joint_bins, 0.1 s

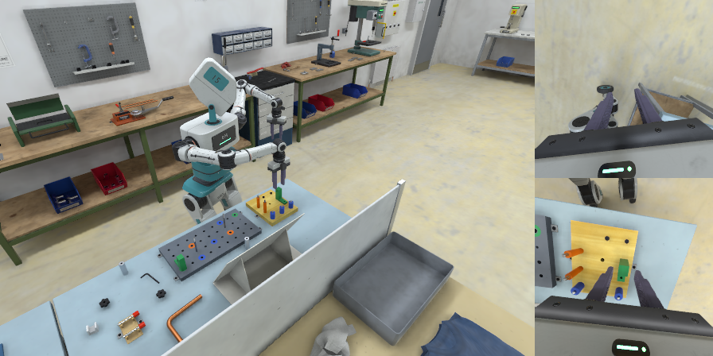R joints 96 -1 -94 68 -83 89 -96, 485 56 132, 0 0 -100, 26 97 0, 50. L joints 51 132 -52 132 113 -78 106, 201 470 183, 0 0 -100, 98 17 0, 50. Torso joints 358. Base. Camera 1253 -1160 1147, -47 68 -56, 83 56 -2

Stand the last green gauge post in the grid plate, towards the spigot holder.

125 128 126 127 126 125 127 99 128 128 128 128 128 128 128 100 128 128 128 128
